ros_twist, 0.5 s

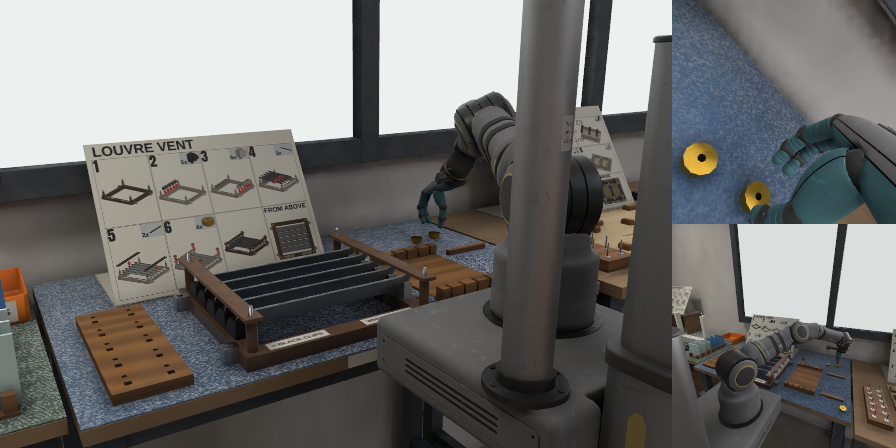R 632 -287 42, 0 1 -100, 100 0 0, 38, tips 13 15 104, 20 65 105, 5 65 105. Base. Camera -466 625 421, 83 -49 -26, -51 -86 -1

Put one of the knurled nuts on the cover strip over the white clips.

twist: {linear: {x: -0.002, y: -0.003, z: -0.050}, angular: {x: 0.00, y: 0.00, z: 0.00}}
gripper: {position: 0.038}
thumb: {thumb_x: 0.000, thumb_y: 0.000, thumb_z: 0.000}
index: {index_x: 0.000, index_y: 0.000, index_z: 0.000}
middle: {middle_x: 0.000, middle_y: 0.000, middle_z: 0.000}
cmd_vel: {linear: {x: 0.000, y: 0.000}, angular: {z: 0.000}}
